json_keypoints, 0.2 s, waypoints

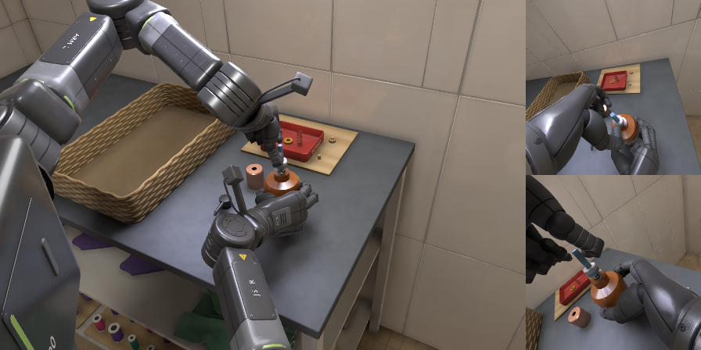R 420 319 893, 15 90 -42, 99 -16 0, 64, tips 16 8 124, 24 87 125, 6 88 125, -10 43 56, -22 42 51. L 422 323 986, 26 -6 -96, -26 -97 -1, 25, tips 16 -19 107, 16 -74 108, 7 -43 72, -10 -40 63, -22 -40 57. Base. Camera 261 -326 1472, 15 77 -63, 97 -24 -7
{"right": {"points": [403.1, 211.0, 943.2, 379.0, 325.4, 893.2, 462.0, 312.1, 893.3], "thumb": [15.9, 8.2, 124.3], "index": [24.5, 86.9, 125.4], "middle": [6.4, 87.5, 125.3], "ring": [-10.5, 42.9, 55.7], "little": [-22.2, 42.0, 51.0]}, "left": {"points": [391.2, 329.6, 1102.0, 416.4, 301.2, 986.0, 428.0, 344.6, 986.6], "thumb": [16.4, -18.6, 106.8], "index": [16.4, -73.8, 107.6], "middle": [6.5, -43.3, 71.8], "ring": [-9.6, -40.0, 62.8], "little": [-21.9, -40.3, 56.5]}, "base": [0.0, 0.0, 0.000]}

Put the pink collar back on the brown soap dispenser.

{"right": {"points": [402.2, 211.8, 943.7, 386.0, 324.6, 892.4, 454.9, 312.8, 892.5], "thumb": [17.4, 56.7, 111.3], "index": [22.1, 62.8, 122.4], "middle": [5.7, 61.7, 119.4], "ring": [-9.7, 42.2, 55.9], "little": [-21.5, 41.1, 50.7]}, "left": {"points": [391.8, 329.3, 1151.9, 416.8, 300.6, 1035.9, 428.7, 344.7, 1036.5], "thumb": [16.8, -19.0, 106.0], "index": [15.9, -74.7, 107.4], "middle": [6.5, -43.8, 74.0], "ring": [-9.6, -39.9, 66.2], "little": [-21.8, -40.3, 58.5]}, "base": [-0.4, 0.3, 0.000]}
